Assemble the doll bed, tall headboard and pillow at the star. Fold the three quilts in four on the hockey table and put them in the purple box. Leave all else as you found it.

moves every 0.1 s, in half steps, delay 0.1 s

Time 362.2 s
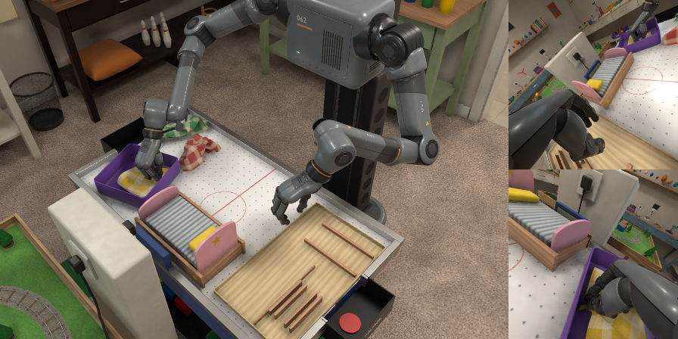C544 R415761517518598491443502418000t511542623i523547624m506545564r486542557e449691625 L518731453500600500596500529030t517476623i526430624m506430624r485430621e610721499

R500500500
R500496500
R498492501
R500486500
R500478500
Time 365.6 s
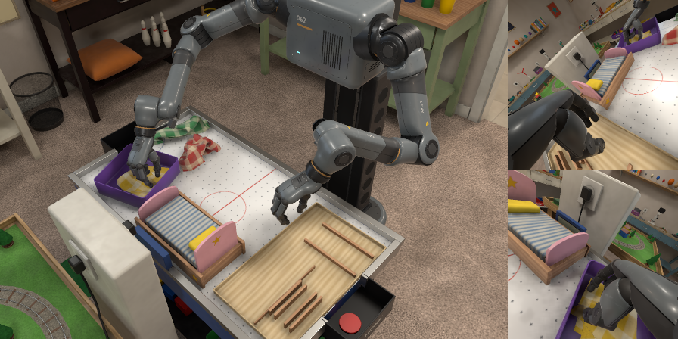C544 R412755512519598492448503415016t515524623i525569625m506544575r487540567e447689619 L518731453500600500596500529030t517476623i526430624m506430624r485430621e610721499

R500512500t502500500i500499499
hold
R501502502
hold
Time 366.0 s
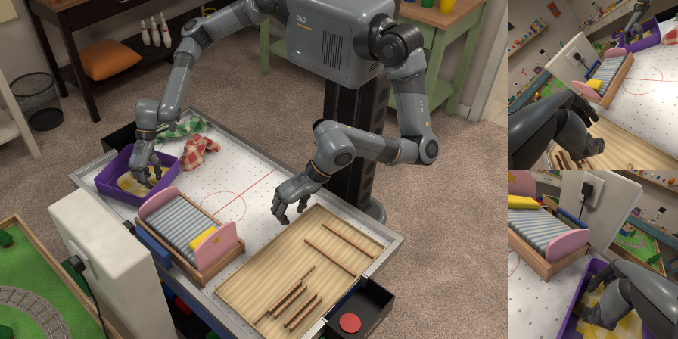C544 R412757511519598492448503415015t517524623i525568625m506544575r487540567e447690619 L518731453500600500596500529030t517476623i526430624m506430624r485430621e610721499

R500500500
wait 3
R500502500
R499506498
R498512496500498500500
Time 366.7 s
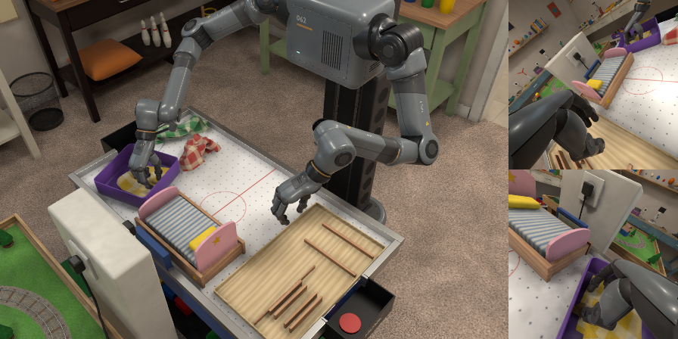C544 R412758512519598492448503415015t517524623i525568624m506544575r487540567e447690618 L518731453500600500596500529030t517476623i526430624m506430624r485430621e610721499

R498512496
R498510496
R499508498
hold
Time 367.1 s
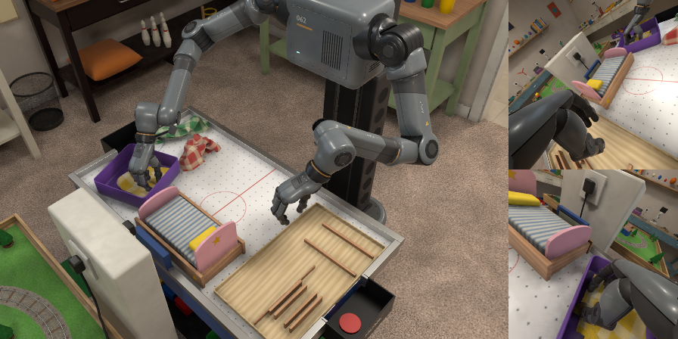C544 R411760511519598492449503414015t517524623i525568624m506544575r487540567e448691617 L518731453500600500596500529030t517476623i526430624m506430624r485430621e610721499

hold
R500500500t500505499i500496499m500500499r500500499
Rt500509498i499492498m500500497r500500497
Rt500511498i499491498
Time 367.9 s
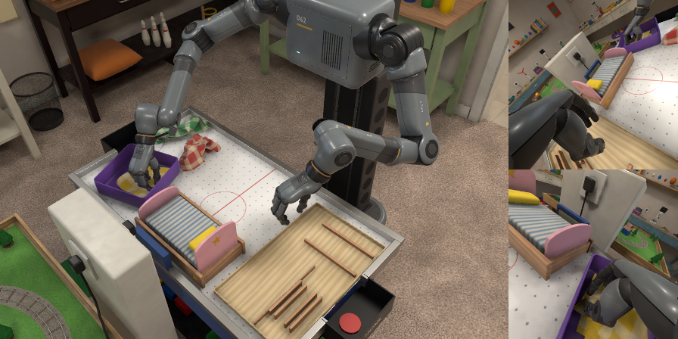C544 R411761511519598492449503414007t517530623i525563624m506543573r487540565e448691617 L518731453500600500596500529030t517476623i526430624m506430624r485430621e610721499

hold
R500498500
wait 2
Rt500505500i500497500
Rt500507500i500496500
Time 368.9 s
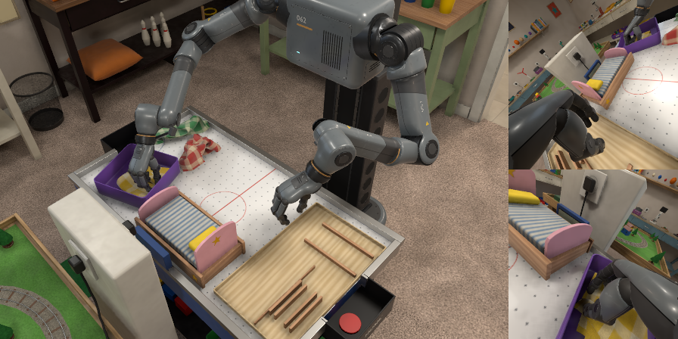C544 R411761511519598492449503414006t517531624i525563625m506544575r487540566e448691617 L518731453500600500596500529030t517476623i526430624m506430624r485430621e610721499

Rt500506500i500495500
R500504500t500506500i500495500
Rt500507500i500494500
Rt499508499i499494500
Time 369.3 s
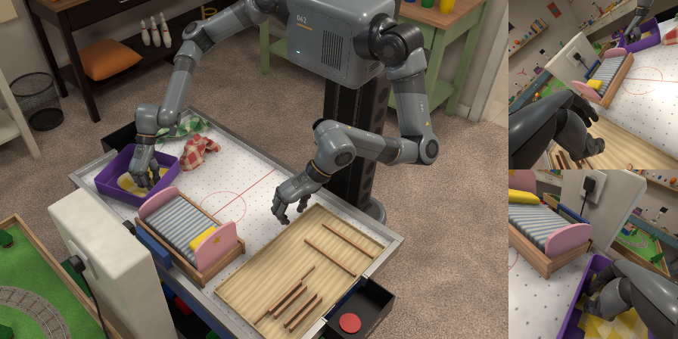C544 R411761511519598492449503414000t517535625i525558625m506544575r487540566e448692617 L518730453500600500596500529030t517476623i526430624m506430624r485430621e610721499

Rt499509499i499493499
Rt500504499i499491498
Rt501505498i500494498
Rt502513496i499487496m500500499r500500499
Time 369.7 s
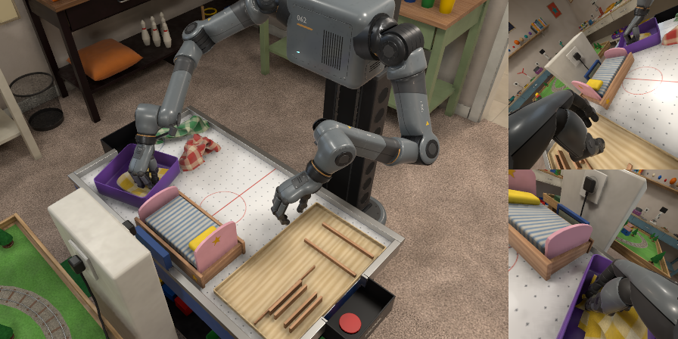C544 R411761511519598492449503414000t516538625i524556626m506544575r487540566e448692616 L518731453500600500596500529030t517476623i526430624m506430624r485430621e610721499

R499504503t503521493i499481492m500500497r500500497
Rt503525491i498477490
Rm500500497r500500497
Rm500500497r500500497
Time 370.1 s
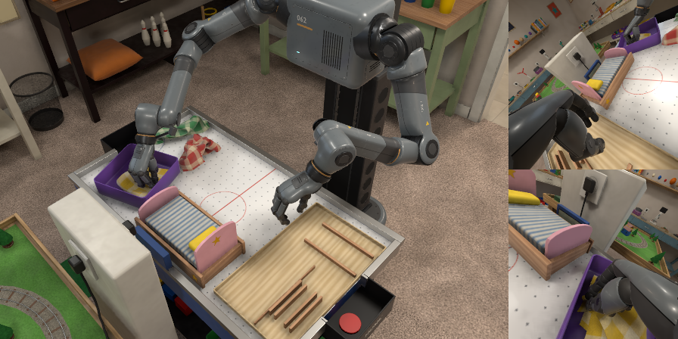C544 R411760511519598492449503414000t514540624i524553626m506544573r487540564e448691617 L518730453500600500596500529030t517476623i526430624m506430624r485430621e610721499

R500504500m500500497r500500497
Rm500500497r500500497
Rm500500497r500500497
Ri499491495m500500497
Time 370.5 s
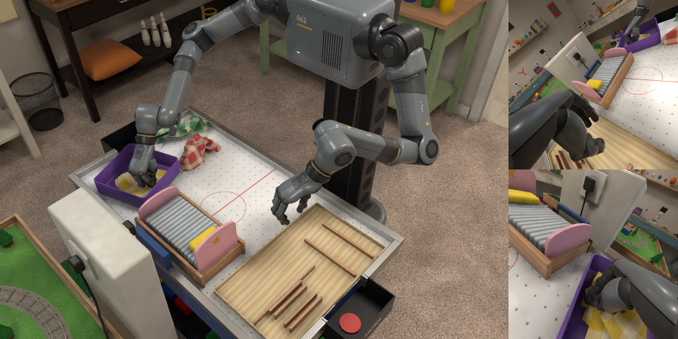C544 R411761511519598492449503414000t512549621i523542621m506544570r487540561e448692617 L518731453500600500596500529030t517476623i526430624m506430624r485430621e610721499

R500502500r500501498
Rm500500497
Rt507513495m500500497r500501499
Rr500501499
Rm500500497r500501499
Rr500501499
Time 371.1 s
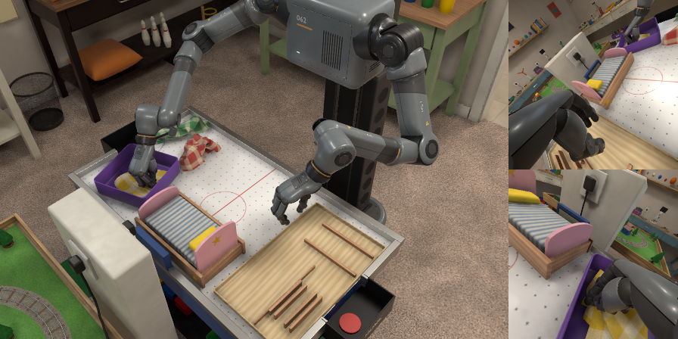C544 R411761511519598492449503414000t512549621i523541621m506546566r487542557e448692616 L518731453500600500596500529030t517476623i526430624m506430624r485430621e610721499

Rr500501499
R500500500
R500494500m500499498
R500488500
R500480500
R500472500
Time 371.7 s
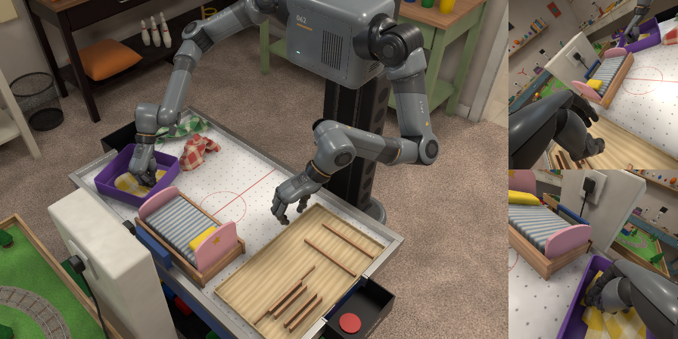C544 R411759511519598492449503414000t512549621i523541621m506546565r486543556e448691617 L518731453500600500596500529030t517476623i526430624m506430624r485430621e610721499

R500464500
R500458500
R500456500t505501500i500501501m500499499r500500501
R500456500m500498500r500499502
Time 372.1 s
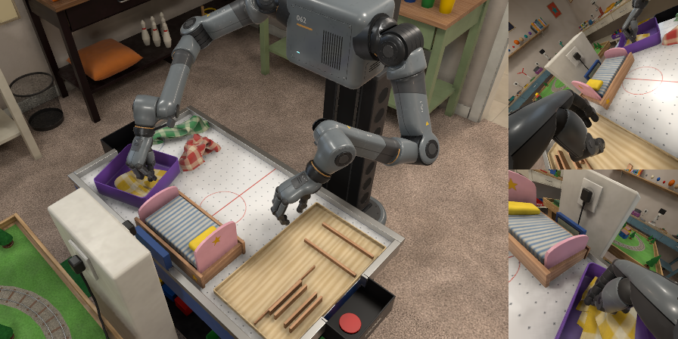C544 R411752511518598492449503414000t512549621i523541621m506546565r486543556e447688619 L518731453500600500596500529030t517476623i526430624m506430624r485430621e610721499

R500458500t505497501i500504502m500498502r500499503
R497458499t505494502i501507502m500498505r500498505
R499458498t504495502i501507503m500499506r500499506
R500458500t504497501i501506502m500500506r500499506
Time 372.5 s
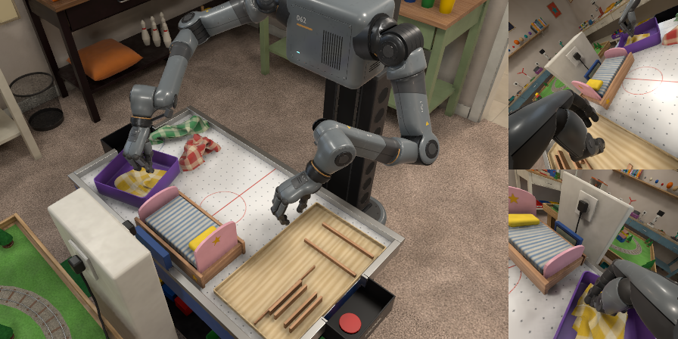C544 R411742511518598492449503414000t512547622i523544622m506544568r487541560e445685620 L518731453500600500596500529030t517476623i526430624m506430624r485430621e610721499

R501464502t503499500i500504502m500500503r500500503
R500470500t503498500i500504502m500500501
R500478500m500500499r500500499
R500484500t502494502i501508503
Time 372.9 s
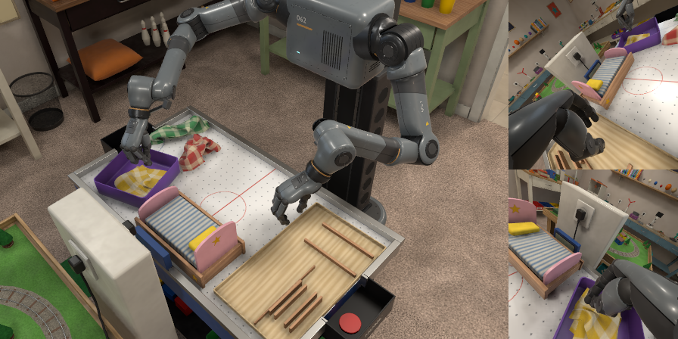C544 R411735511518598492449503414000t512547621i523544623m506544572r487541565e444682621 L518731453500600500596500529030t517476623i526430624m506430624r485430621e610721499

Rm500500501r500499500
R500498500t502495502m500500502r500500501
Rt502495501m500500503r500500502
Rt501495501
hold
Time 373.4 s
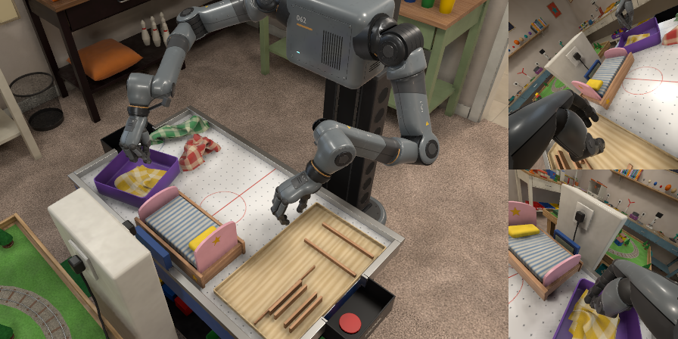C544 R411734511519598492449503414000t511546621i523544623m506544574r487540566e444681621 L518731453500600500596500529030t517476623i526430624m506430624r485430621e610721499

Rt501496501i501507502
hold
Rt501498500i500504502m500500499r500500499
Rt500497501i501508503
Rt499488502i502518505m500500510r500499504
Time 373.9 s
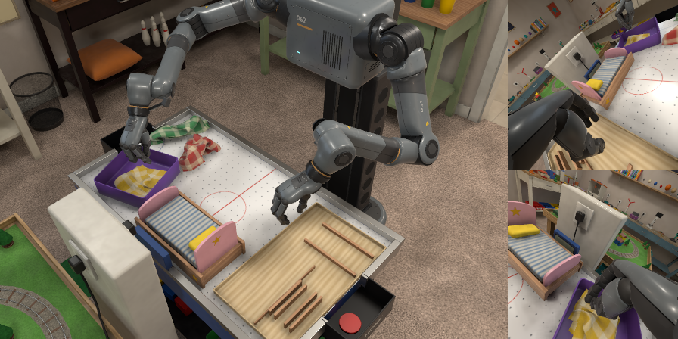C544 R411734511519598492449503414000t511546620i523545623m506544574r487540566e444681621 L518731453500600500596500529030t517476623i526430624m506430624r485430621e610721499

Rt500465505i503538505m500509531r500501526
Rt498454502i505552499m500538547r499527551
Rt502458500i504540497m500560539r496554551
Rt504472497m500553519r495564529
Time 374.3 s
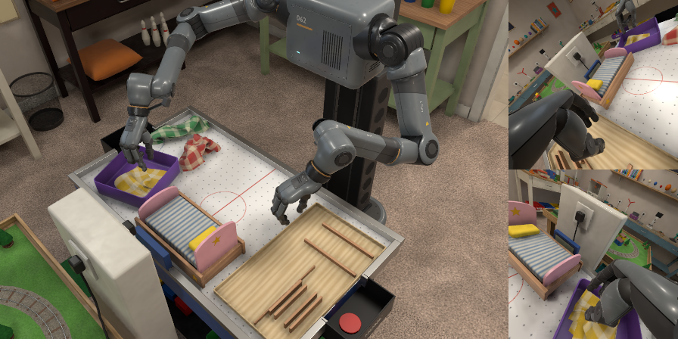C544 R411734511519598492449503414051t510509625i528591627m506563615r487550606e444681621 L518731453500600500596500529030t517476623i526430624m506430624r485430621e610721499

Rt505484497i501510497
Rt503492498m500511499
Rt502496499i500503499r499507498
Rt501506501i500498501m500497500r500501499
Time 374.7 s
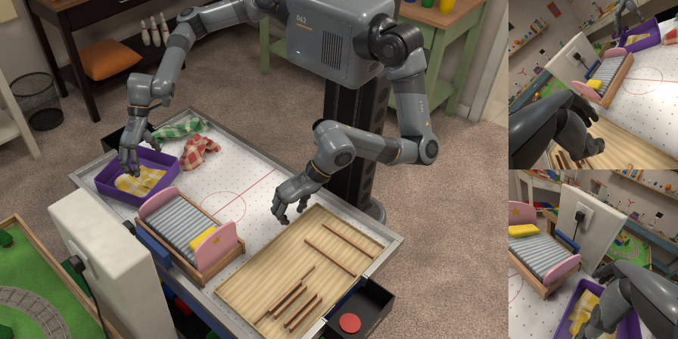C544 R411734511519598492449503414096t514488622i529606623m506605625r482604622e444681621 L518731453500600500596500529030t517476623i526430624m506430624r485430621e610721499

R500502500501500502500t501511502i499492502m500490500r501494499
R499504498502500504500t501510501i499489501m500488500r501489500
R500508496503498505500t501511500i499489500m500488500r501489500
R498510496504496507500t501512500i499490499m500488500r501488500
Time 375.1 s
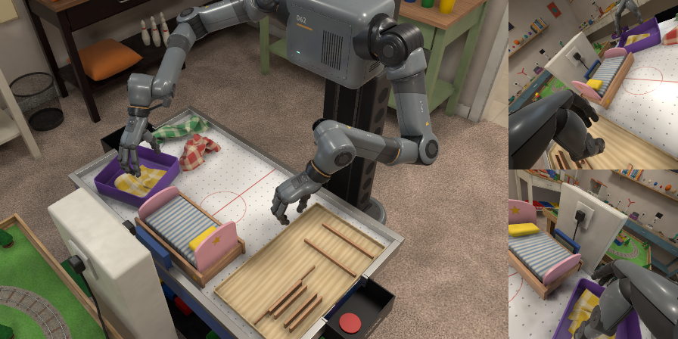C544 R411734511517598493449503414085t516497623i528599625m506598624r483600621e444681621 L518731453500600500596500529030t517476623i526430624m506430624r485430621e610721499

R497512495503494510500t501513500i499488500m500488500r501489500
R499514494504494512500t500515500i499487500m500488500r501489500
R499516494504494512500t500514500i499487500m500488500r501488500
R499516494504494512500t500511500i499488500m500488500r501488500
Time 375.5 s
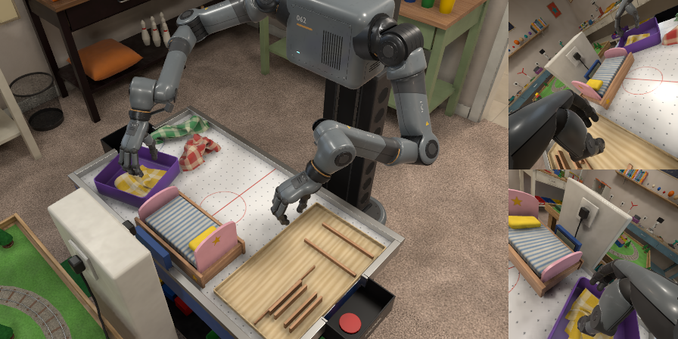C544 R411738510510599496452502412051t517514623i527582625m506581625r484584621e444683619 L518731453500600500596500529030t517476623i526430624m506430624r485430621e610721499

R496516493504494512500t500501500i500499500m500499500r501492500
R497518495504494512500t500506499i500496499m500499499r501493500
R497518495505496509500t500501500i500496500m500497500r500497500
R500518496503496505500t500502500i500496500r500498500
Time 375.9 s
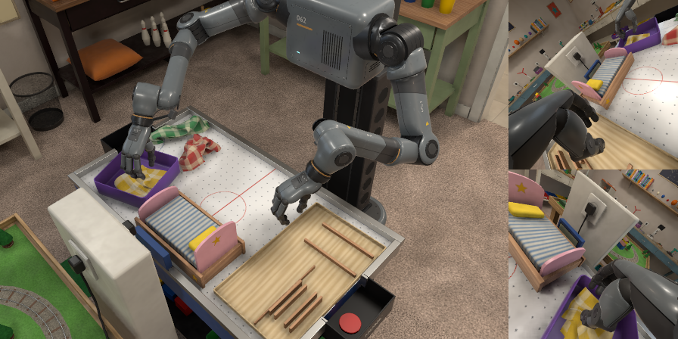C544 R410741508503600499456500410039t517520623i526576624m506576624r485574621e444684617 L518731453500600500596500529030t517476623i526430624m506430624r485430621e610721499

R499518498i500500501m500500501
R500520500t501509499i500496500m500499500
R500518500t500501500i500499500
R500516500t500506499i500496499m500496499
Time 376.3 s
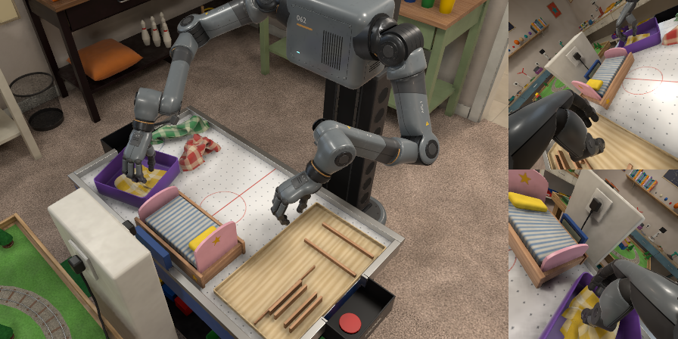C544 R409745508500600500457501410033t517523623i526572625m506573625r485572621e445685616 L518731453500600500596500529030t517476623i526430624m506430624r485430621e610721499

R498516501t499496501i500501500m500499500
R500518500
R500520500t500496501e500502496
R499518498
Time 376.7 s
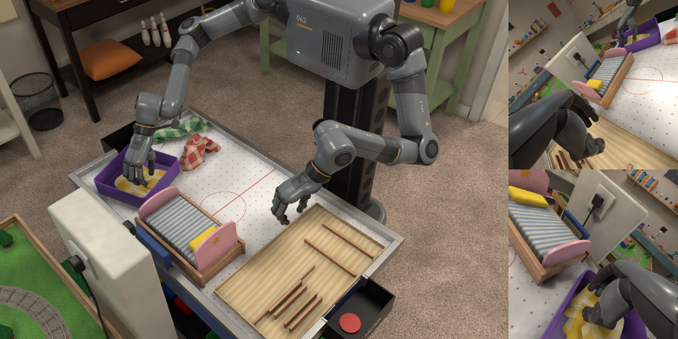C544 R409749508500600500457500410030t517524624i526570624m506571624r485572621e446687615 L518731453500600500596500529030t517476623i526430624m506430624r485430621e610721499

R499516498
R500516500
R500516500
R500514500
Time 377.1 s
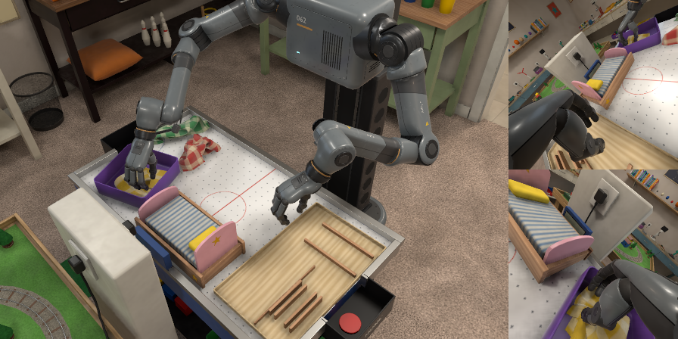C544 R409753508500600500457501410032t517523624i526571625m506571625r485572621e446688614 L518731453500600500596500529030t517476623i526430624m506430624r485430621e610721499

R500510500
R500508500
R500504500
hold
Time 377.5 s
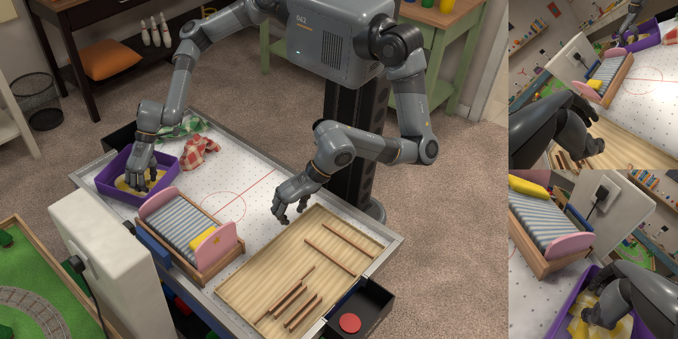C544 R409755507500600500457500410032t517523624i526571625m506571625r485572621e446689614 L518731453500600500596500529030t517476623i526430624m506430624r485430621e610721499

hold
R500504500
R500508500
R501512497
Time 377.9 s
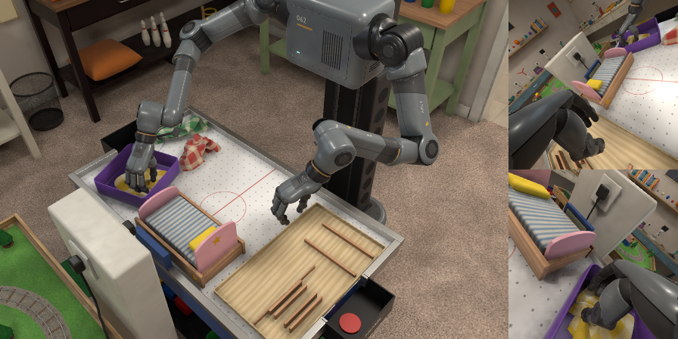C544 R409756507500600500457500410032t517523624i526571625m506571625r485572621e446689613 L518731453500600500596500529030t517476623i526430624m506430624r485430621e610721499

R499516498
R499518498
R499518498
R500514496498500501500
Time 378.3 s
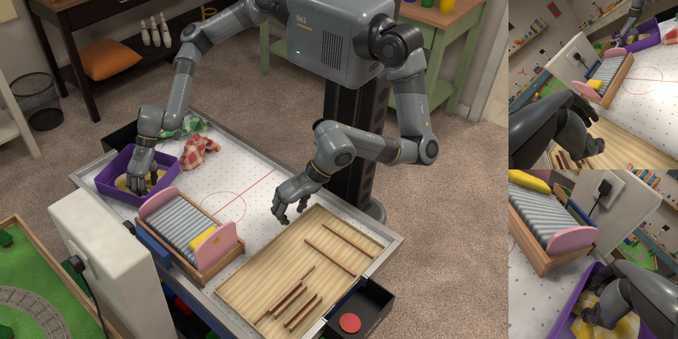C544 R409759507500600500457501410032t517523624i526571625m506571625r485572621e447691612 L518731453500600500596500529030t517476623i526430624m506430624r485430621e610721499

R499510498
R500504500
hold
hold
Rt500506500i500495500m500496500r500495500
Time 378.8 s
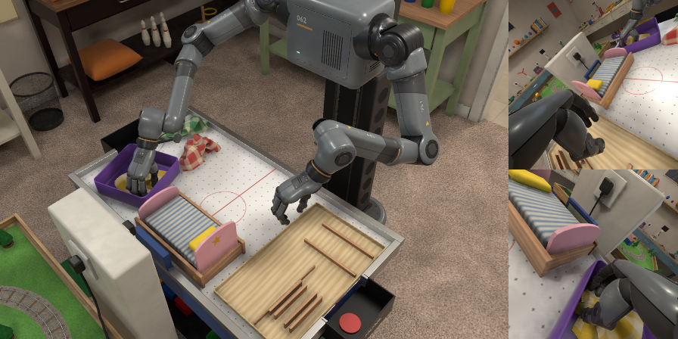C544 R409760507500600500457499410031t517523624i526571625m506571624r485572621e448692612 L518731453500600500596500529030t517476623i526430624m506430624r485430621e610721499

hold
Rt500506500m500495500r500494500
Rt500505500i500495500m500496500r500494500
Rt500505500i500495500m500496500r500494500
